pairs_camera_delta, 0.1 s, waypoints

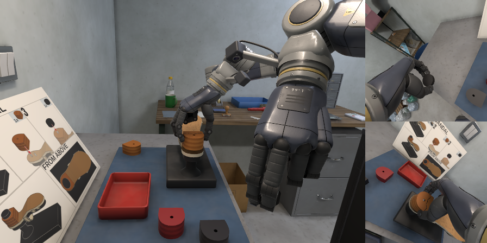R 28 39 629, -4 95 31, -99 0 -13, 50, tips 16 13 124, 24 78 125, 6 78 125, -9 40 58, -21 40 53. L 109 89 304, -5 95 30, 48 -25 84, 31, tips 15 -23 124, 24 -69 125, 7 -69 125, -10 -43 56, -22 -42 51. Base. Camera 1252, 4 -95 -31

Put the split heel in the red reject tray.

R: position x=+2 y=-36 z=-12 rotation rx=+0.0 ry=+0.0 rz=-0.1 grip=-14 thumb thumb_x=+1 thumb_y=+22 thumb_z=-4 index index_x=-1 index_y=-12 index_z=-2 middle middle_x=+0 middle_y=-12 middle_z=-3 ring ring_x=-1 ring_y=+1 ring_z=-1 little little_x=+0 little_y=+1 little_z=-1 | L: position x=+0 y=+0 z=-1 rotation rx=+0.1 ry=-0.2 rz=+0.0 grip=-15 thumb thumb_x=+2 thumb_y=-14 thumb_z=-3 index index_x=-1 index_y=+7 index_z=-2 middle middle_x=+0 middle_y=+6 middle_z=-1 ring ring_x=+0 ring_y=+0 ring_z=+0 little little_x=+0 little_y=+0 little_z=+0 | base forward=+0 left=+0 turn_left=+0.0
